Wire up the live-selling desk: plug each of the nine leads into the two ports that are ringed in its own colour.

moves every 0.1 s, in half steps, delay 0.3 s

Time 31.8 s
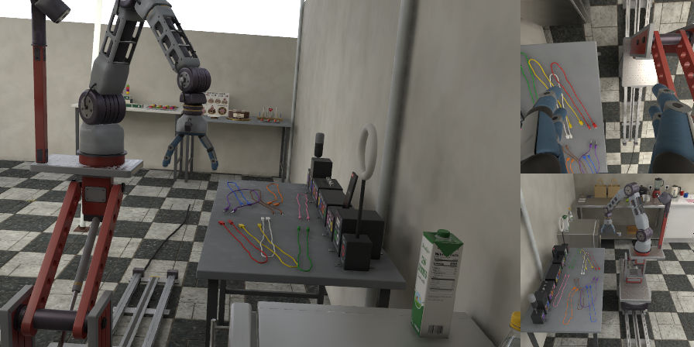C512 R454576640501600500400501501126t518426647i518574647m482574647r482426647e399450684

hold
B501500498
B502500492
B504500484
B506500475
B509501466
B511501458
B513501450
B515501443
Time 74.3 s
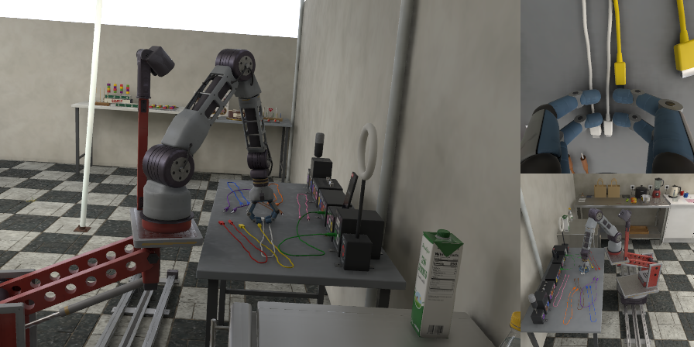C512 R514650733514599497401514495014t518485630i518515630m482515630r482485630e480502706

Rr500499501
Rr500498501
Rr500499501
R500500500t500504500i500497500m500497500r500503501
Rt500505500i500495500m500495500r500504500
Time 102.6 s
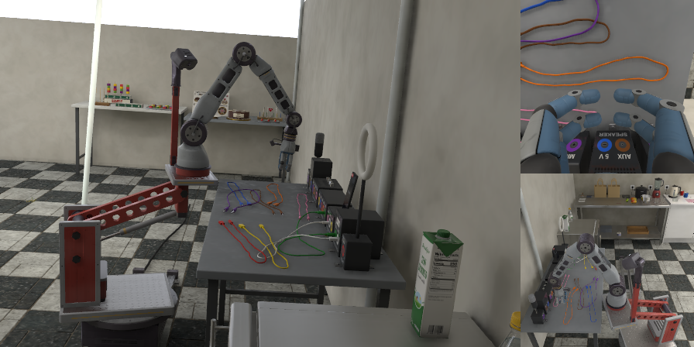C512 R538624860490599498499502600016t519484631i518516631m482516630r482484630e482491857

hold
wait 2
R497502491500512500500t500498500i500501500m500502500r500498500
R495504480500524500500i500502500
R492508469500540497500
R491510462500552497500i500501500
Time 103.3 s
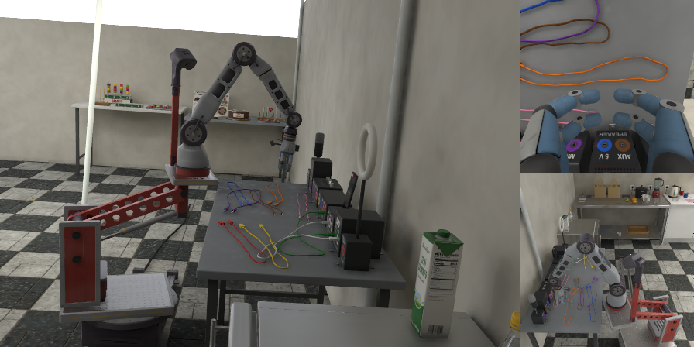C512 R538624860490599498499502600016t519484631i518516631m482516630r482484630e482491856

R487512454499562496500
R487512446499568496500
R483514439499572496500
R485518434497572497500
R482520432497572497500
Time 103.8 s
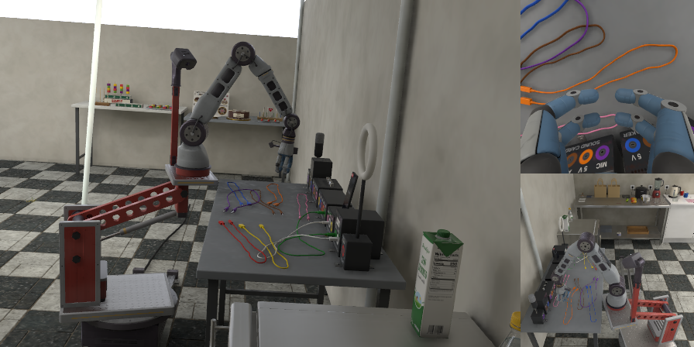C512 R536626851492600502540502592020t519482631i518518631m482518630r482482630e482490851

R482520432497572497500
R482520432497572497500
R484522433496572498500
R484524433496572498500
R483524436496572498500
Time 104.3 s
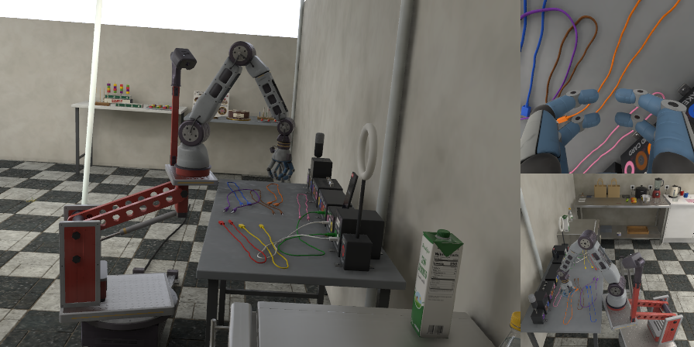C512 R532631832497600504589501545020t519482631i518518631m482518630r482482630e481491841

R485526443496572498500
R487526449494570500500
R490524457496566501500
R491522464496558501500
R492520474497546500500
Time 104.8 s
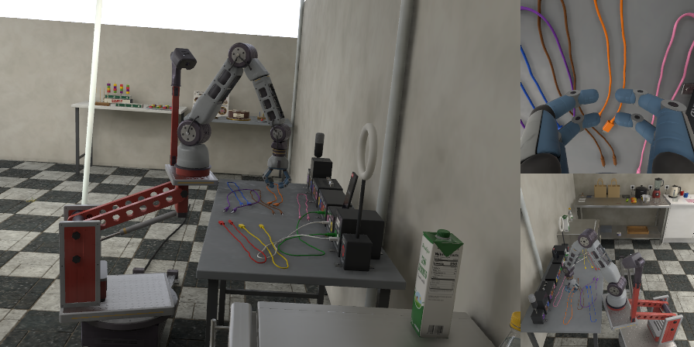C512 R528637817500600502599500484020t519482631i518518631m482518630r482482630e483494833

R495518483497534500500
R497510491497520500500
hold
R500500500500500500500
hold
